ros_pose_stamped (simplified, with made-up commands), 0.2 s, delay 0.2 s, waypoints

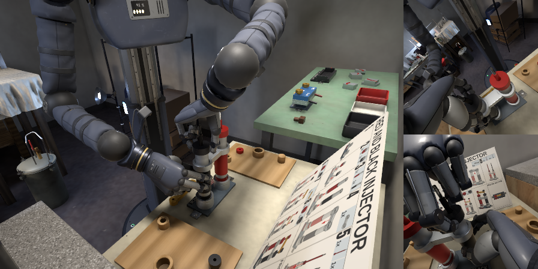R 464 -41 105, -3 82 -58, 100 3 0, 30, tips 15 23 124, 25 69 125, 6 68 125, -10 43 56, -22 42 51. L 466 -34 193, 0 1 -100, 95 33 0, 42, tips 21 -20 124, 24 -77 125, 5 -76 125, -9 -40 61, -21 -39 55. Base. Camera 883 -253 475, -78 41 -47, 49 87 -6
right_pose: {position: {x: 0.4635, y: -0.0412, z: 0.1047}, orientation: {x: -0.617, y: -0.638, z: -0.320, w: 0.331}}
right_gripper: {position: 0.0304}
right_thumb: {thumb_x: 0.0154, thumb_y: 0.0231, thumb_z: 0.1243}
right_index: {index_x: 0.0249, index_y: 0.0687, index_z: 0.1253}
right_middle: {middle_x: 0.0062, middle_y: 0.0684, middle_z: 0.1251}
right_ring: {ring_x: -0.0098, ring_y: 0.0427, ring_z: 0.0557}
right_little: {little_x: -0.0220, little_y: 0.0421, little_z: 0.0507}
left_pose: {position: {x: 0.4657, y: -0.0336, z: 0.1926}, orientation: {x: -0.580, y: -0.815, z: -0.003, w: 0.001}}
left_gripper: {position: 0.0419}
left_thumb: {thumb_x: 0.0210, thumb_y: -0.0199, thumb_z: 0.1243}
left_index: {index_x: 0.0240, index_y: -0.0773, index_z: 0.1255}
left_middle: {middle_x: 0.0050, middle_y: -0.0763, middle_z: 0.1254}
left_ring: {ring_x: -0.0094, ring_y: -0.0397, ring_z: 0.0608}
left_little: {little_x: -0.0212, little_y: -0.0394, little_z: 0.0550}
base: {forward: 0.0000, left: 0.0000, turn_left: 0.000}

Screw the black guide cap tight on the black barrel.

right_pose: {position: {x: 0.4626, y: -0.0410, z: 0.1025}, orientation: {x: -0.613, y: -0.646, z: -0.313, w: 0.331}}
right_gripper: {position: 0.0163}
right_thumb: {thumb_x: 0.0155, thumb_y: 0.0502, thumb_z: 0.1156}
right_index: {index_x: 0.0224, index_y: 0.0530, index_z: 0.1205}
right_middle: {middle_x: 0.0056, middle_y: 0.0559, middle_z: 0.1212}
right_ring: {ring_x: -0.0099, ring_y: 0.0429, ring_z: 0.0554}
right_little: {little_x: -0.0214, little_y: 0.0412, little_z: 0.0516}
left_pose: {position: {x: 0.4651, y: -0.0332, z: 0.1929}, orientation: {x: -0.508, y: -0.861, z: 0.001, w: 0.000}}
left_gripper: {position: 0.0473}
left_thumb: {thumb_x: 0.0164, thumb_y: -0.0158, thumb_z: 0.1243}
left_index: {index_x: 0.0240, index_y: -0.0778, index_z: 0.1255}
left_middle: {middle_x: 0.0060, middle_y: -0.0785, middle_z: 0.1253}
left_ring: {ring_x: -0.0094, ring_y: -0.0397, ring_z: 0.0642}
left_little: {little_x: -0.0210, little_y: -0.0388, little_z: 0.0575}
